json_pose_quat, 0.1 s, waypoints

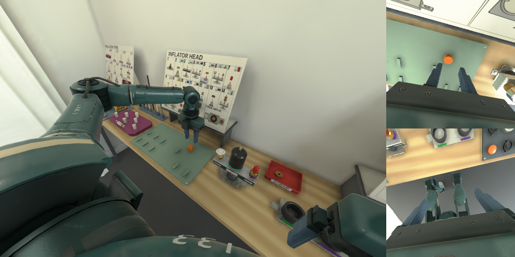R 243 -98 215, 0 0 -100, 0 -100 0, 110. L 455 339 79, 0 -1 -100, -1 -100 1, 40. Base. Camera 98 53 478, 63 49 -60, 61 -79 0
{"right": {"position": [0.243, -0.098, 0.215], "rotation": [0.000, -1.000, 0.000, 0.000], "gripper": 0.110}, "left": {"position": [0.455, 0.339, 0.079], "rotation": [0.006, 1.000, -0.004, 0.001], "gripper": 0.040}, "base": [0.000, 0.000, 0.000]}

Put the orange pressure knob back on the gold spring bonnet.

{"right": {"position": [0.244, -0.098, 0.216]}, "left": {"position": [0.456, 0.344, 0.043], "rotation": [0.004, 1.000, -0.009, 0.002]}}
